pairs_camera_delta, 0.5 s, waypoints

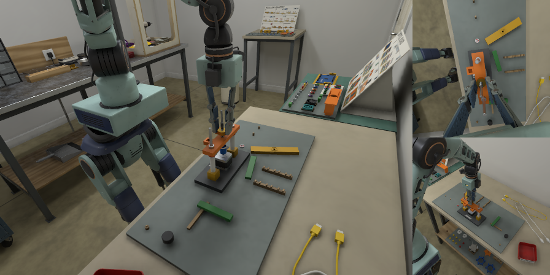R 43 -33 627, 7 84 53, 91 17 -39, 25. Base. Camera 475, -7 -84 -53

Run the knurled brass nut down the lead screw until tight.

position x=+0 y=+1 z=+1 rotation rx=+4.9 ry=+56.8 rz=+36.0 grip=-5 | base forward=+0 left=+0 turn_left=+0.0
